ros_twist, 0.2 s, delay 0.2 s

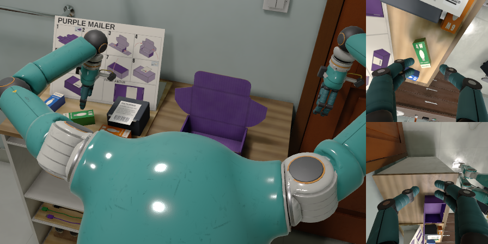R 560 -322 223, -1 12 -99, -100 2 1, 30, tips 0 -24 145, 12 23 147, -12 23 147. L 515 432 141, 2 27 -96, -98 -20 -8, 51, tips 0 34 146, 12 -33 147, -12 -34 146. Base. Camera -521 -92 995, 75 13 -64, 21 -98 4

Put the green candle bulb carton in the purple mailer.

right_twist: {linear: {x: 0.000, y: 0.000, z: 0.000}, angular: {x: 0.00, y: 0.00, z: 0.00}}
right_gripper: {position: 0.030}
right_thumb: {thumb_x: 0.000, thumb_y: 0.000, thumb_z: 0.000}
right_index: {index_x: 0.000, index_y: 0.000, index_z: 0.000}
right_middle: {middle_x: 0.000, middle_y: 0.000, middle_z: 0.000}
left_twist: {linear: {x: 0.003, y: 0.072, z: -0.008}, angular: {x: -0.06, y: 0.17, z: 0.55}}
left_gripper: {position: 0.051}
left_thumb: {thumb_x: 0.000, thumb_y: 0.000, thumb_z: 0.000}
left_index: {index_x: 0.000, index_y: 0.000, index_z: 0.000}
left_middle: {middle_x: 0.000, middle_y: 0.000, middle_z: 0.000}
cmd_vel: {linear: {x: 0.000, y: 0.000}, angular: {z: 0.00}}
